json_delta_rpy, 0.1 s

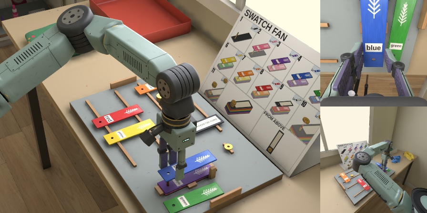R 532 -402 90, 0 0 -100, -26 -97 0, 39. Base. Camera -49 -916 903, 56 54 -63, 70 -71 1

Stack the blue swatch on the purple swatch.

{"arm": {"position": {"x": 0.0, "y": -0.1, "z": -1.5}, "grip": 0.25}}
